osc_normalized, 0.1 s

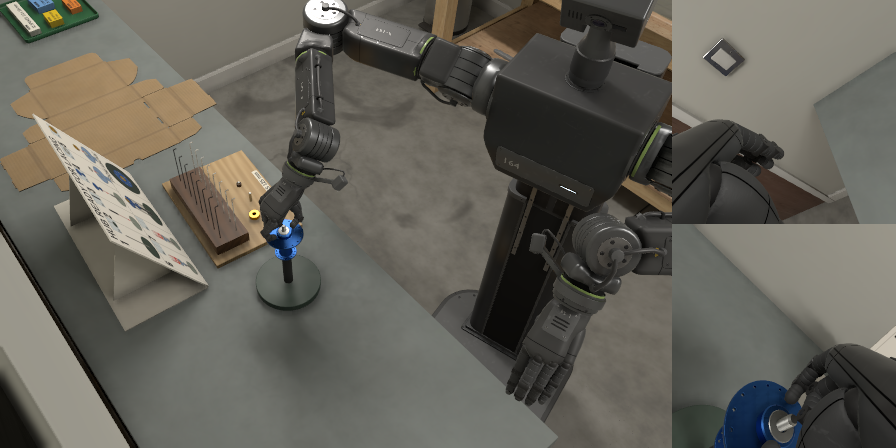R 464 -364 176, 0 0 -100, 97 -23 0, 20, tips 14 17 93, 14 63 95, 5 36 65, -8 34 55, -18 33 50. L 546 158 347, 0 0 -100, -100 0 0, 81, tips 13 10 103, 18 -89 104, 3 -90 105, -11 -90 102, -24 -88 86. Base. Camera 1061 201 1155, -52 -39 -76, -60 80 0

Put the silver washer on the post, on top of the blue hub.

[-0.002, 0.001, 0.002, 0.000, 0.000, 0.000, -0.52, 0.002, -0.053, 0.010, 0.006, 0.040, 0.005, 0.002, 0.117, 0.074, 0.000, 0.000, 0.000, 0.000, 0.000, 0.000, -0.002, 0.002, 0.000, 0.000, 0.000, 0.000, -1.00, 0.000, 0.000, 0.000, 0.000, 0.000, 0.000, 0.000, 0.000, 0.000, 0.000, 0.000, 0.000, 0.000, 0.000, 0.000, 0.000, 0.000, 0.000]
